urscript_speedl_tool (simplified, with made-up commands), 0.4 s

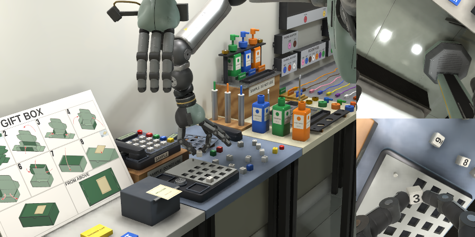R 40 663 1706, 21 98 -1, 98 -21 -2, 13, tips 0 -16 145, 23 94 136, 0 15 147, -23 94 136. L -40 271 1099, 0 100 0, 16 0 99, 126, tips 0 76 145, 23 -74 147, 0 -74 147, -23 -74 147. Base. Camera 743, -1 31 95, 100 3 0

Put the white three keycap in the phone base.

right: speedl(in_tool([-0.065, -0.014, 0.003, 0.01, 0.35, -1.65]), a=5)
right: rq_move(255)
right: set_thumb([0.000, 0.000, 0.000])
right: set_index([0.000, 0.000, 0.000])
right: set_middle([0.000, 0.000, 0.000])
right: set_ring([0.000, 0.000, 0.000])
left: speedl(in_tool([0.000, 0.000, 0.000, 0.00, 0.00, 0.00]), a=5)
left: rq_move(0)
left: set_thumb([0.000, 0.000, 0.000])
left: set_index([0.000, 0.000, 0.000])
left: set_middle([0.000, 0.000, 0.000])
left: set_ring([0.000, 0.000, 0.000])
set_base([0.000, 0.000, 0.000])
